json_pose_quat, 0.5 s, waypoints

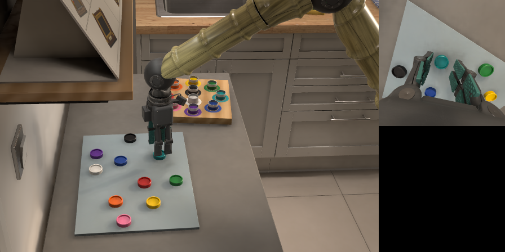R 733 -486 915, 0 -1 -100, 0 100 -1, 50. Camera 1083 715 1833, -28 -78 -56, -95 32 3
{"arm": {"position": [0.733, -0.486, 0.915], "rotation": [0.001, -0.002, -1.000, 0.004], "gripper": 0.050}}

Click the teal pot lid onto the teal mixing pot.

{"arm": {"position": [0.733, -0.488, 0.890]}}
